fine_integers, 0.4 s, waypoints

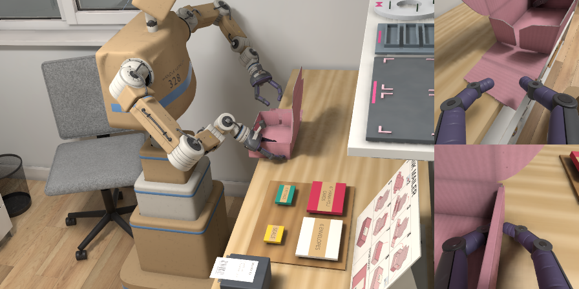R 490 -115 18, 83 7 -56, 8 -100 -1, 0, tips 0 -17 145, 0 0 145. L 389 241 49, 55 -66 -50, -81 -56 -15, 34, tips 0 26 146, 0 -25 146. Base. Camera 846 -1773 1140, -29 80 -53, 96 27 -11
49003,-11465,1764,-27324,-957,-14513,31,0,-1708,14520,0,-18,14481,38879,24119,4896,21279,-12343,13299,3437,0,2580,14614,0,-2517,14639,0,0,0

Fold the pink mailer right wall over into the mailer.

48948,-11273,1364,-27202,-1008,-14712,0,0,-57,13813,0,-2307,13069,35173,26183,896,25179,-6455,14932,3460,0,2572,14626,0,-2541,14645,9,-19,-4
